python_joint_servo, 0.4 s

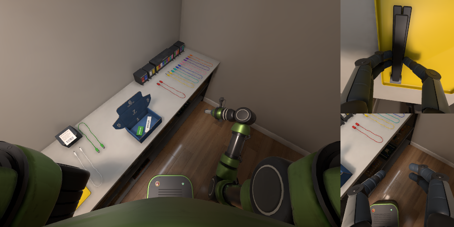R joints 22 -4 126 52 -97 69, 529 -269 1094, 67 0 -74, 2 -100 3, 50, tips 0 -34 146, 12 33 147, -12 33 146. L joints 83 31 42 -21 -102 -27, 101 726 822, -3 11 -99, -60 -80 -7, 20, tips 0 20 144, 12 -18 146, -12 -17 146. Torso joints 747. Base. Head 0 58. Camera 101 1 1739, 53 0 -85, 0 -100 0
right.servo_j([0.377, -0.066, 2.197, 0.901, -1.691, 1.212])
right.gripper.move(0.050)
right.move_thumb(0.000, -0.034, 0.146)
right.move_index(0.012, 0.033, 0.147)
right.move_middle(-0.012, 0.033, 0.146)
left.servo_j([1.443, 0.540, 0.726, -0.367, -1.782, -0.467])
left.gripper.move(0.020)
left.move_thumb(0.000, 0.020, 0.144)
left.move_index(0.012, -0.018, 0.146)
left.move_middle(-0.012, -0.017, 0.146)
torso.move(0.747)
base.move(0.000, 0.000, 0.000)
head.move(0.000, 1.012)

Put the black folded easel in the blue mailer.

right.servo_j([0.380, -0.066, 2.196, 0.903, -1.692, 1.210])
right.move_middle(-0.012, 0.033, 0.147)
left.servo_j([1.436, 0.434, 1.004, -0.390, -1.891, -0.501])
left.gripper.move(0.006)
left.move_thumb(0.000, 0.006, 0.139)
left.move_index(0.012, -0.006, 0.142)
left.move_middle(-0.012, -0.005, 0.142)
head.move(0.003, 1.011)
